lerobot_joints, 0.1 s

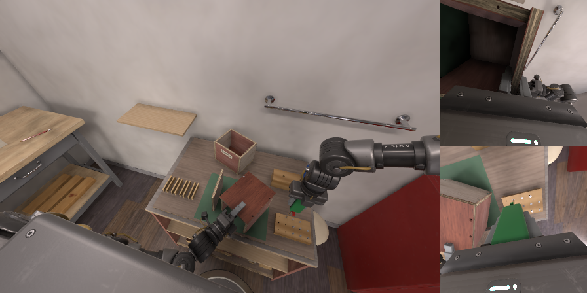R joints 95 21 -125 106 -57 -5 -9, 475 -181 193, 1 0 -100, 1 -100 0, 42. L joints 6 23 -79 99 49 0 -74, 416 24 161, 87 -49 0, 0 0 100, 11. Torso joints 909. Base. Camera 124 25 806, 66 21 -72, 30 -95 0
{"right_j1.pos": 94.7, "right_j2.pos": 21.1, "right_j3.pos": -124.8, "right_j4.pos": 105.9, "right_j5.pos": -56.6, "right_j6.pos": -4.9, "right_j7.pos": -8.7, "right_grip.pos": 38, "left_j1.pos": 6.1, "left_j2.pos": 22.7, "left_j3.pos": -78.9, "left_j4.pos": 99.3, "left_j5.pos": 49.2, "left_j6.pos": -0.1, "left_j7.pos": -74.4, "left_grip.pos": 10, "t1.pos": 909.5, "forward.pos": 0.0, "left.pos": 0.0, "turn_left.pos": 0.0}

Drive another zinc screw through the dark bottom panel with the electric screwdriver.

{"right_j1.pos": 94.4, "right_j2.pos": 21.2, "right_j3.pos": -124.9, "right_j4.pos": 105.6, "right_j5.pos": -56.3, "right_j6.pos": -4.9, "right_j7.pos": -9.2, "right_grip.pos": 29, "left_j1.pos": 6.1, "left_j2.pos": 22.6, "left_j3.pos": -78.8, "left_j4.pos": 98.9, "left_j5.pos": 49.4, "left_j6.pos": 0.4, "left_j7.pos": -74.3, "left_grip.pos": 0, "t1.pos": 908.8, "forward.pos": -0.2, "left.pos": 0.0, "turn_left.pos": 0.0}
